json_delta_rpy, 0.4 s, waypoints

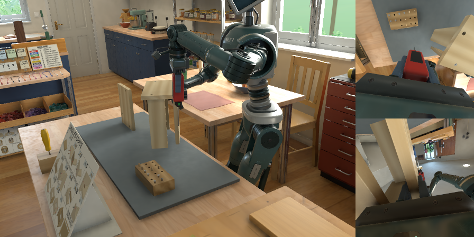R 378 31 234, 0 100 -1, -100 0 0, 18. L 360 300 378, 6 -4 -100, 15 -99 5, 42. Base. Camera 315 1537 737, 4 -93 -37, -100 -2 -5

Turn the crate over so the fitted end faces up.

{"right": {"position": {"x": -0.8, "y": 0.9, "z": -17.0}, "rotation": {"roll": 3.1, "pitch": -1.9, "yaw": 0.0}, "grip": 0.00}, "left": {"position": {"x": -1.0, "y": -0.3, "z": 1.4}, "grip": 0.29}, "base": {"forward": -0.1, "left": 0.2, "turn_left": 0.0}}
